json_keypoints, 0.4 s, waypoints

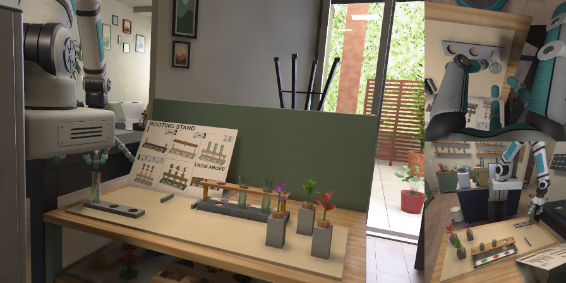R 420 250 1021, 0 0 -100, 64 77 -1, 51, tips 0 -33 146, 113 -37 129, 20 27 147, -20 27 146, -113 -36 129. Base. Camera -370 -660 1282, 85 51 -15, 52 -85 6
{"arm": {"points": [420.2, 250.0, 1140.7, 397.2, 222.5, 1020.9, 442.2, 276.7, 1020.5], "thumb": [0.0, -33.2, 146.4], "index": [112.9, -36.8, 129.1], "middle": [19.5, 26.9, 146.8], "ring": [-19.6, 26.9, 146.5], "little": [-112.5, -36.4, 129.1]}, "base": [0.0, 0.0, 0.000]}

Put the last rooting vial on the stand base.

{"arm": {"points": [420.0, 248.4, 1126.0, 396.9, 221.7, 1006.0, 441.6, 275.7, 1005.9], "thumb": [0.0, -31.8, 146.4], "index": [112.9, -36.7, 129.6], "middle": [18.6, 25.4, 146.7], "ring": [-18.6, 25.5, 146.4], "little": [-111.9, -36.7, 129.9]}, "base": [0.1, 0.1, 0.000]}
